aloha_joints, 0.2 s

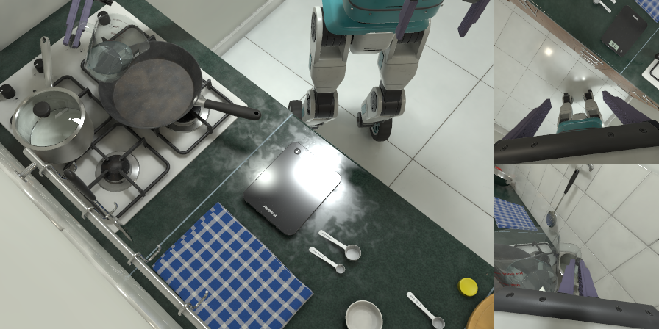R joints -8 61 85 68 -109 80 -74, 313 -841 267, 89 -29 -34, -11 -88 47, 10. L joints 126 6 -85 80 -56 104 -101, 372 -26 326, 0 0 -100, 0 -100 0, 128. Torso joints 383. Camera 1049 -451 1158, -41 1 -91, 4 100 -1
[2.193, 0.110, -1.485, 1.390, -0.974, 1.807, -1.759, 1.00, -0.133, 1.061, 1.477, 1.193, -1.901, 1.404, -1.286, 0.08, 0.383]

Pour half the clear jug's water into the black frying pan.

[2.193, 0.112, -1.485, 1.393, -0.974, 1.806, -1.758, 1.00, -0.141, 0.986, 1.472, 1.295, -1.913, 1.350, -1.373, 0.00, 0.383]
